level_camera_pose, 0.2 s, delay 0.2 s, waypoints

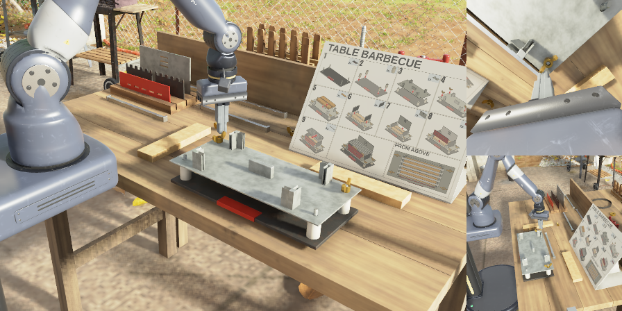R -20 486 1114, 0 100 0, -93 0 -36, 0. Base. Camera 582, 1 45 89, 100 -2 0
R495622528500600500407500464000 B500500500

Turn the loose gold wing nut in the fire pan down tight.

R499622518500600500407500463000 B500501500
